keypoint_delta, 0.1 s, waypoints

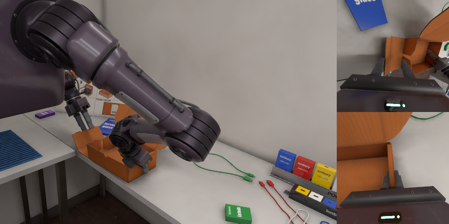R -45 568 848, 33 86 40, 78 -1 -63, 9. L -304 510 1043, 48 84 -24, 66 -53 -53, 48. Base. Camera 1387, 3 37 93, 100 -8 0

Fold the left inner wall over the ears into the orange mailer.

R497504501509497501496497511 L530490475494507507499499503 B500500500
